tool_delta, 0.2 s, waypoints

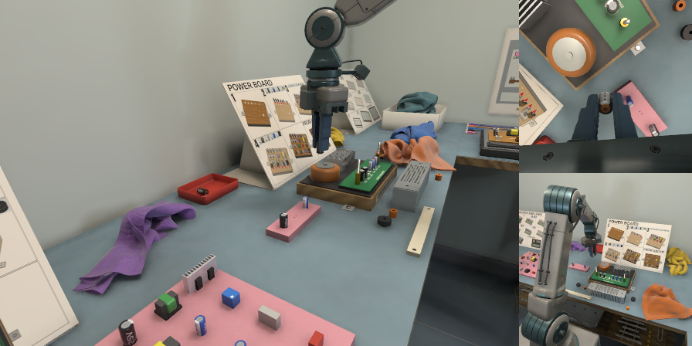R 126 166 621, -1 100 1, 36 1 -93, 15. Base. Camera 1105, -1 35 94, 100 4 0

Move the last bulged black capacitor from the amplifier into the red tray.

R448500504510498532495
